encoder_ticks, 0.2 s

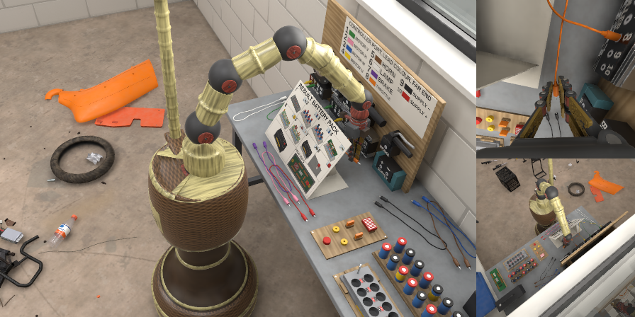R joints 9 22 32 84 -8 40 71, 633 -120 99, 3 -10 -99, 96 29 0, 12. Torso joints 221. Base. Camera -317 -1193 1483, 26 64 -72, 93 -37 1
2151,2299,2409,3006,1954,2498,2852,12,221,0,0,2048

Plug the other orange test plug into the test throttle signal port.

2145,2263,2383,3012,1969,2552,2763,7,221,0,0,2048
